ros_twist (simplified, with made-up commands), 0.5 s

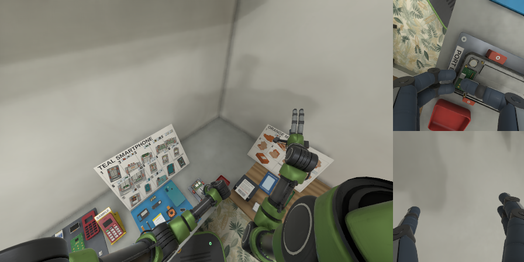R 499 -538 1274, 87 -46 20, -3 34 94, 126, tips 0 -75 146, 12 74 147, -12 74 147. L 350 -142 780, -9 -12 -99, 61 78 -15, 6, tips 0 11 126, 12 -12 131, -12 -12 130. Base. Camera 110 -11 1707, 67 -9 -73, -13 -99 0

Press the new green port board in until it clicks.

right_twist: {linear: {x: 0.000, y: 0.001, z: 0.000}, angular: {x: 0.00, y: 0.00, z: 0.00}}
right_gripper: {position: 0.126}
right_thumb: {thumb_x: 0.000, thumb_y: 0.000, thumb_z: 0.000}
right_index: {index_x: 0.000, index_y: 0.000, index_z: 0.000}
right_middle: {middle_x: 0.000, middle_y: 0.000, middle_z: 0.000}
left_twist: {linear: {x: 0.001, y: 0.001, z: 0.024}, angular: {x: 0.00, y: 0.00, z: 0.00}}
left_gripper: {position: 0.011}
left_thumb: {thumb_x: 0.000, thumb_y: 0.006, thumb_z: 0.007}
left_index: {index_x: 0.000, index_y: 0.000, index_z: 0.000}
left_middle: {middle_x: 0.000, middle_y: 0.000, middle_z: 0.000}
cmd_vel: {linear: {x: 0.000, y: 0.000}, angular: {z: 0.000}}
